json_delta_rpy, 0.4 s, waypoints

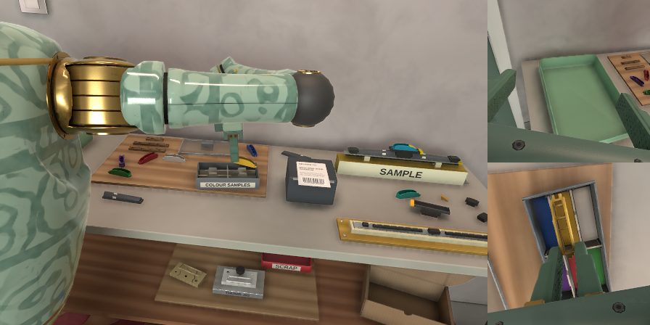R 405 -452 87, 0 -9 -100, -100 1 0, 15. L 387 337 334, 77 -48 -41, -55 -83 -6, 110. Base. Camera -412 -395 522, 87 -9 -49, -8 -100 4

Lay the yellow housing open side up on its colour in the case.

{"right": {"position": {"x": 0.0, "y": 0.0, "z": -4.0}, "rotation": {"roll": 0.0, "pitch": 0.0, "yaw": 0.2}, "grip": 0.12}, "left": {"position": {"x": -0.1, "y": 0.1, "z": 0.3}}, "base": {"forward": 0.0, "left": 0.1, "turn_left": 0.0}}
